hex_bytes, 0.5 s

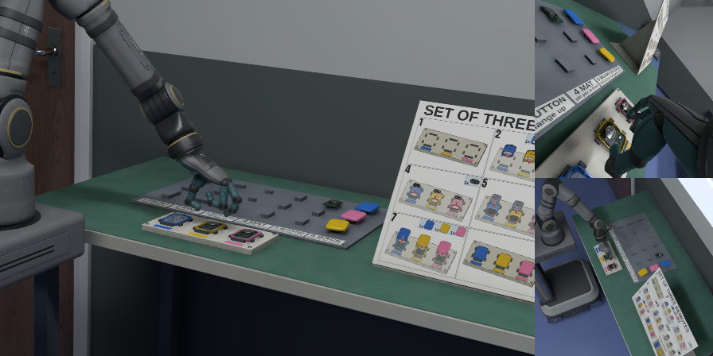R -72 470 1533, 0 100 0, 89 0 -46, 32, tips 12 9 91, 13 69 92, 5 37 62. Base. Camera 503, 1 25 97, 100 -6 0

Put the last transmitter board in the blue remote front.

8017FF7E68008008009B5800800800800800800800800800800800800
